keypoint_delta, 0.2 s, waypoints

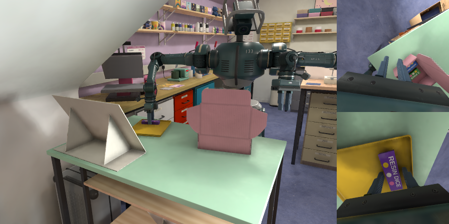R -119 462 1394, 0 100 -1, 21 1 98, 50. L 493 281 988, -6 98 -19, -96 -11 -27, 24. Base. Camera 484, -1 28 96, 100 2 0

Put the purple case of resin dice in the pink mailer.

R500504500501500504499500496 L500500500 B500500500
